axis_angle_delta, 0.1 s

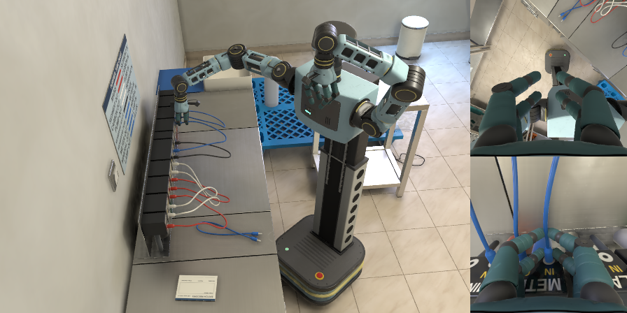R 379 -627 1025, 4 -3 -100, 66 75 0, 0, tips 19 -11 131, 19 5 131, -19 12 130, -19 -13 131. L 315 157 1500, 0 0 -100, 0 -100 0, 22, tips 19 19 131, 19 -19 131, -19 -19 131, -19 19 132. Base. Camera 1267 894 2325, -46 -59 -67, -75 66 -6

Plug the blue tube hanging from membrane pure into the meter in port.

right position: 0.2 -0.2 -0.2; rotation: -0.10 -0.53 0.84 0.1; gripper: 2.1; thumb: 0.0 -0.8 0.1; index: 0.0 1.6 0.1; middle: 0.0 0.8 0.1; ring: 0.0 -0.6 0.1
left position: 0.2 -0.2 0.0; gripper: 2.2; thumb: 0.0 0.0 0.1; index: 0.0 -0.1 0.0
base: 0.0 0.0 0.0
